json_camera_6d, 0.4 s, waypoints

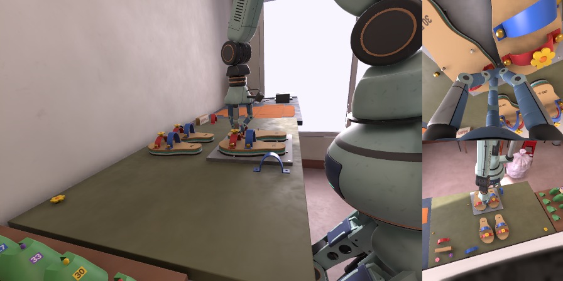R 100 -39 755, 8 95 29, -98 13 -15, 0, tips 0 -4 144, 6 5 148, -6 5 148. Base. Camera 254, -8 -95 -29
{"arm": {"position": [0.100, -0.039, 0.755], "rotation": [0.177, 0.276, -0.945, -0.981, 0.129, -0.146], "gripper": 0.000, "thumb": [0.000, -0.004, 0.144], "index": [0.006, 0.005, 0.148], "middle": [-0.006, 0.005, 0.148]}, "base": [0.000, 0.000, 0.000]}

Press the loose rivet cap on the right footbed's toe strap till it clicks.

{"arm": {"position": [0.093, -0.045, 0.751], "rotation": [0.178, 0.278, -0.944, -0.981, 0.124, -0.149], "gripper": 0.021, "thumb": [0.000, -0.023, 0.146], "index": [0.019, 0.012, 0.147], "middle": [-0.020, 0.013, 0.147]}, "base": [0.000, 0.000, 0.000]}
